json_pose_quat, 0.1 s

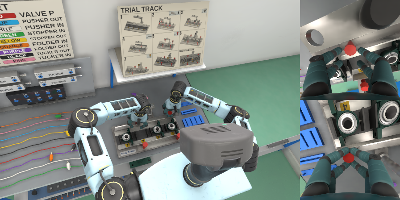R 460 -185 64, -7 0 -100, 21 98 -2, 0, tips 19 -8 129, 19 8 129, -19 8 130, -19 -7 129. L 438 20 64, 0 0 -100, -34 -94 0, 36, tips 18 26 131, 19 -26 131, -19 -26 131, -19 26 131. Base. Camera -2 256 1107, 46 -29 -84, -30 -94 15
{"right": {"position": [0.460, -0.185, 0.064], "rotation": [0.035, -0.107, -0.994, 0.004], "gripper": 0.000, "thumb": [0.019, -0.008, 0.129], "index": [0.019, 0.008, 0.129], "middle": [-0.019, 0.008, 0.130], "ring": [-0.019, -0.007, 0.129]}, "left": {"position": [0.438, 0.020, 0.064], "rotation": [0.002, -0.985, 0.173, 0.001], "gripper": 0.036, "thumb": [0.018, 0.026, 0.131], "index": [0.019, -0.026, 0.131], "middle": [-0.019, -0.026, 0.131], "ring": [-0.019, 0.026, 0.131]}, "base": [0.000, 0.000, 0.000]}

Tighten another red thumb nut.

{"right": {"position": [0.458, -0.187, 0.065], "rotation": [0.035, 0.193, -0.981, -0.007], "gripper": 0.014, "thumb": [0.018, -0.015, 0.131], "index": [0.019, 0.014, 0.131], "middle": [-0.019, 0.014, 0.132], "ring": [-0.019, -0.017, 0.131]}, "left": {"position": [0.437, 0.019, 0.065], "thumb": [0.018, 0.027, 0.131], "index": [0.019, -0.027, 0.131], "ring": [-0.019, 0.025, 0.131]}}
